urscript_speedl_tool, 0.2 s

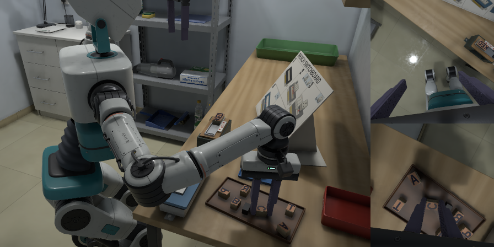R 201 571 569, 0 100 0, -100 0 9, 30. L -27 256 1165, 0 100 0, 38 0 -93, 128. Base. Camera 595, 0 49 87, 100 -1 0

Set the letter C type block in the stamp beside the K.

speedl(in_tool([-0.025, -0.004, 0.004, 0.00, 0.00, 0.00]), a=5) # right
rq_move(218) # right
speedl(in_tool([0.000, 0.000, 0.000, 0.00, 0.00, 0.00]), a=5) # left
rq_move(0) # left
set_base([0.000, 0.000, 0.00])
